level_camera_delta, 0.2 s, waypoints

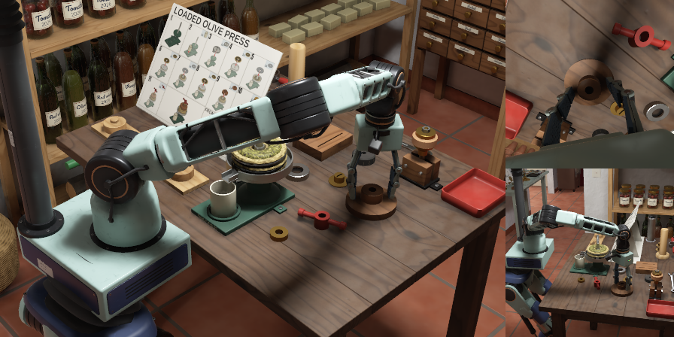R 271 1013 1419, 0 100 1, -100 0 -4, 74. Base. Camera 1059, 0 56 83, 100 0 0

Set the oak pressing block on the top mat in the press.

R500500500500500500464 B500500500
